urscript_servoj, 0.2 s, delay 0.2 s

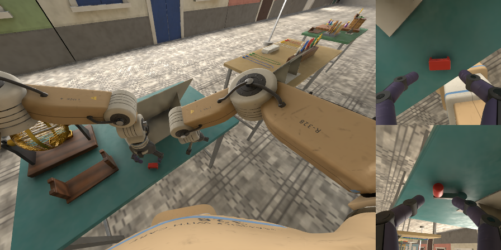R joints 90 -12 -125 76 -75 -22 124, 472 -123 54, 49 -30 -82, 52 85 0, 42, tips 0 -30 146, 0 29 147. L joints 96 8 -112 96 -68 2 -100, 361 116 73, -1 0 -100, -14 -99 0, 63, tips 0 40 146, 0 -39 147. Torso joints 507. Base. Camera 99 -12 593, 64 -10 -76, -16 -99 0
servoj([1.5776, -0.2127, -2.1739, 1.3219, -1.3117, -0.3878, 2.1700]) # right
rq_move(170) # right
set_thumb([0.000, -0.030, 0.146]) # right
set_index([0.000, 0.029, 0.147]) # right
servoj([1.6699, 0.1467, -1.9551, 1.6794, -1.1946, 0.0406, -1.7533]) # left
rq_move(128) # left
set_thumb([0.000, 0.040, 0.146]) # left
set_index([0.000, -0.039, 0.147]) # left
set_torso([0.507])
set_base([0.000, 0.000, 0.0000])

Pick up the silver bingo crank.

servoj([1.5640, -0.2094, -2.1855, 1.2994, -1.2917, -0.3926, 2.1484]) # right
set_index([0.000, 0.029, 0.146]) # right
set_thumb([0.000, 0.041, 0.145]) # left
set_base([0.000, 0.000, 0.0002])
